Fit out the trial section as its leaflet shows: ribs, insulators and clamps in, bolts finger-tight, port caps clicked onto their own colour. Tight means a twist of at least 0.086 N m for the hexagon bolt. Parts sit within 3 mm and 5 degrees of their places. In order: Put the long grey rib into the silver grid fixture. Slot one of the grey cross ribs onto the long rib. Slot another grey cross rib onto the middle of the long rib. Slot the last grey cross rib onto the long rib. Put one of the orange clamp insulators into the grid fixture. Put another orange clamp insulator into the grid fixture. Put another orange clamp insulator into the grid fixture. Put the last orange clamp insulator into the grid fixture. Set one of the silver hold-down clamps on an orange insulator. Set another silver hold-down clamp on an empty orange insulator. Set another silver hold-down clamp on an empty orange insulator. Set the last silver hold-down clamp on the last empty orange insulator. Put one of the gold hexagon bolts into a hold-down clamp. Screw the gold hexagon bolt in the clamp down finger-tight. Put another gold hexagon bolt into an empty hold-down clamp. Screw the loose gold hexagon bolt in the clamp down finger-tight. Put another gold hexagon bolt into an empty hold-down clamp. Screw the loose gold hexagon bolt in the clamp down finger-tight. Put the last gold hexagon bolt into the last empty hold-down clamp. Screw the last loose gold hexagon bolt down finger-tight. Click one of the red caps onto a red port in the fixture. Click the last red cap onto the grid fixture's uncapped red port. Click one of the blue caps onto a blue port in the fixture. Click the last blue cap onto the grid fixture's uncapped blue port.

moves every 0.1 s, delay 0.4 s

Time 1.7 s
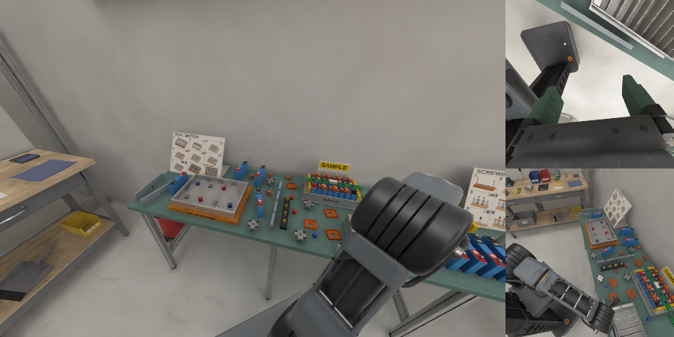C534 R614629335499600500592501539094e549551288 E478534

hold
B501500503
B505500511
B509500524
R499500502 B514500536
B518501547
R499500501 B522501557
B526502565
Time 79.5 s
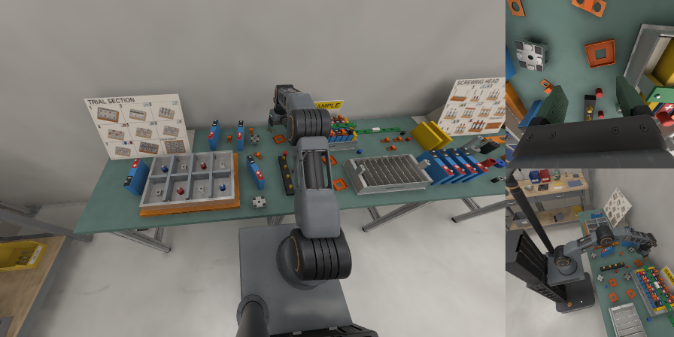C556 R531659417500600500593500536077e535584336 E495556

hold
hold
R498507499
R498514499
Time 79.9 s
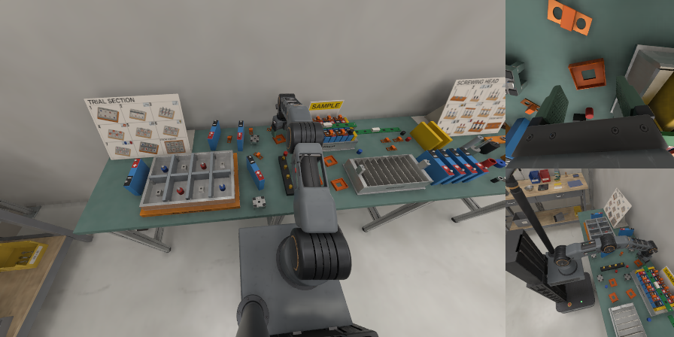C556 R535672422500600500593500538077e537597341 E495556

R498520499
R499519500
R500517500
R500513500
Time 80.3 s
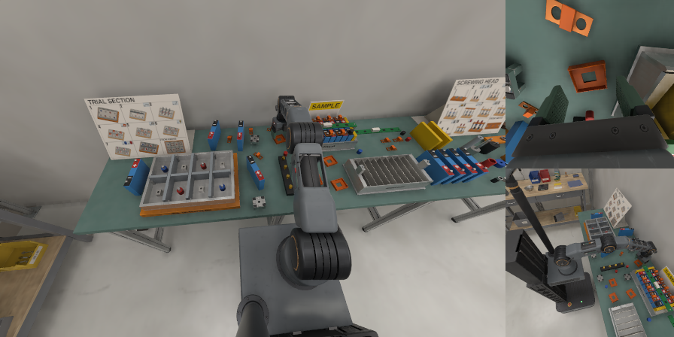C556 R535675422500600500593500538077e536598341 E495556

R500507500
R500502500
hold
R500500500500500501460
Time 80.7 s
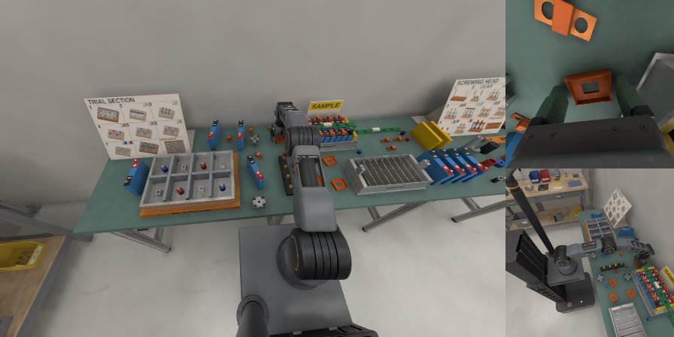C556 R534682422500600500593500538077e536602342 E495556

R500500500500500501460
R500500500500500500460
hold
hold
R500500500500500500460
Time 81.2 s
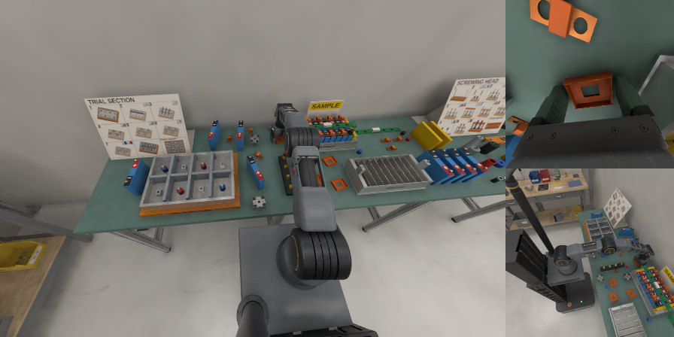C556 R534683422500600500593500538077e536603342 E495556

R501500500500500500460
R501500500500500500490
R500500500500500500490
R500500500500500500490
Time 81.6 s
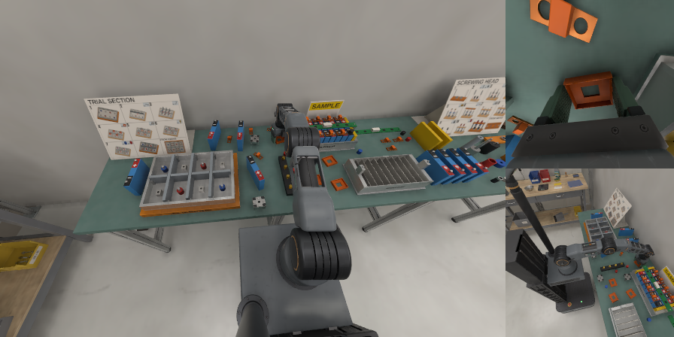C556 R534683422500600500593500538061e536603342 E495556

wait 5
R500489500
R500476500
R499461500
R497453498500499500500
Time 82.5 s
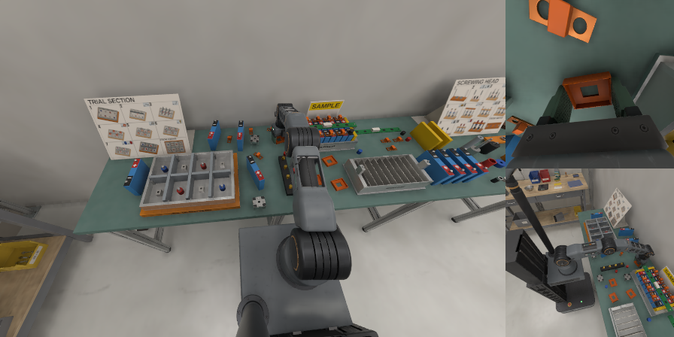C556 R534683422500600500593500538061e536603342 E495556

R489451492500495500500
R480454485499490500500
R468464478499484500500
R460476472500480500500
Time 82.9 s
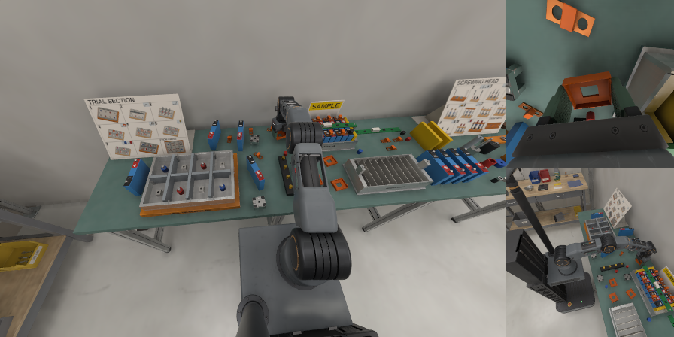C556 R534672422500600501593500538061e536598341 E495556

R456487468500478500500
R455493468499478500500
R454498468499478500500
R453500468500477500500
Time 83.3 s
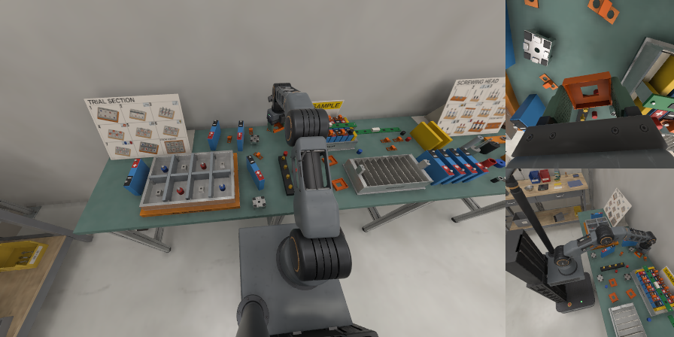C556 R524655414500600500584500553061e533582335 E495556

R453499467500477500500
R454499467499477500500
R454500468499477500500
R454501468500478501500
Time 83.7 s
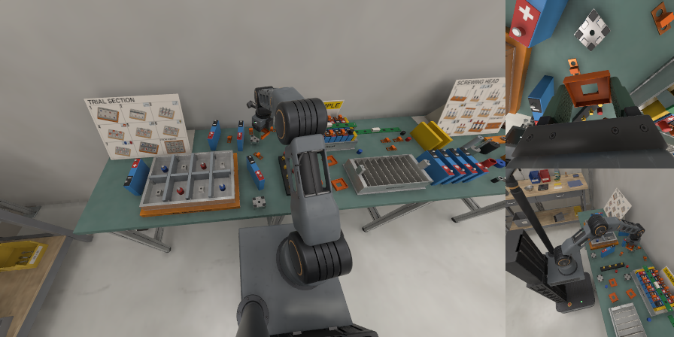C556 R505652401500600500563500578060e525569326 E495556

R454502468500478501500
R455505468500478500500
R456512469499478500500
R460519471499480500500
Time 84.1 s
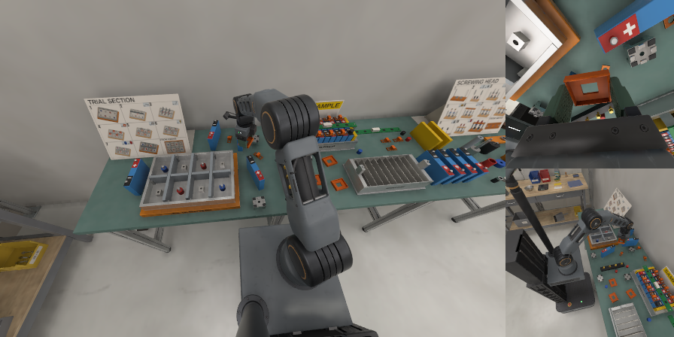C556 R486652387500600500533500594060e516563318 E495556

R470523479500485501500
R481524487500491501500
R491522494500495500500
R496518497
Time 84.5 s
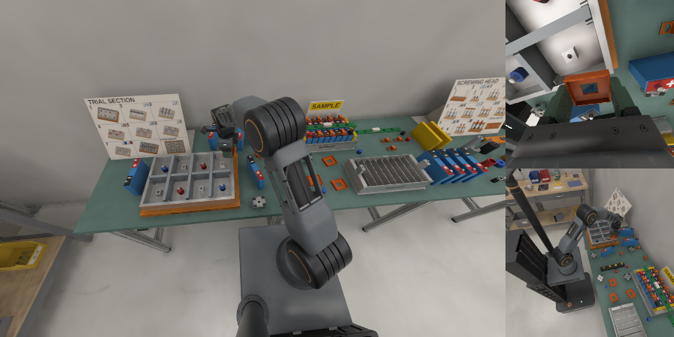C556 R468656373500600500502500600060e508561313 E495556

R498510499
R500503500
hold
hold
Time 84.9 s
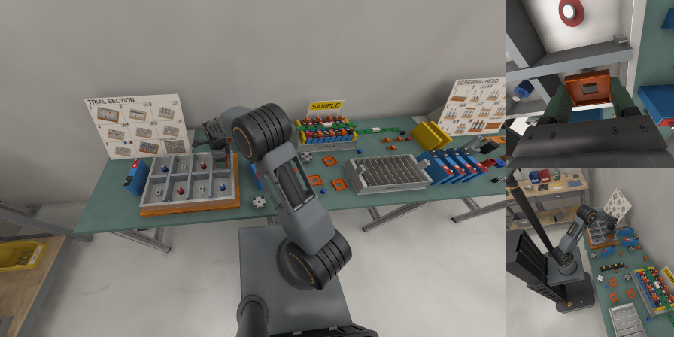C556 R460665368500600500489500599060e502565313 E495556

hold
R501500500499500501500
R501501499
R501503500
R500505500
R500506500
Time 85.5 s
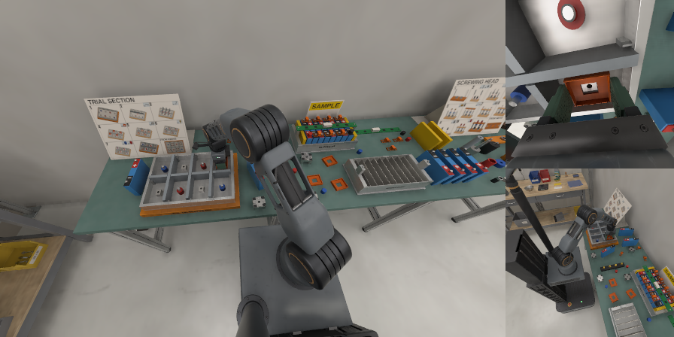C556 R460667368500600500489500599060e501566313 E495556

R500499500
hold
hold
hold
